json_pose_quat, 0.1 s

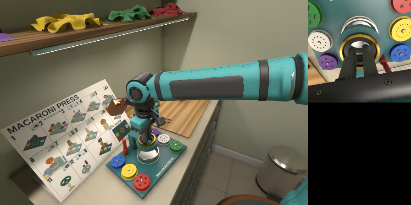R 586 20 112, 0 0 -100, 15 99 0, 13. Camera 337 404 559, 41 -75 -52, -89 -46 -4
{"arm": {"position": [0.586, 0.020, 0.112], "rotation": [0.000, 0.076, 0.997, 0.000], "gripper": 0.013}}

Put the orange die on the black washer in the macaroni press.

{"arm": {"position": [0.586, 0.021, 0.131], "rotation": [0.001, 0.076, 0.997, 0.000]}}
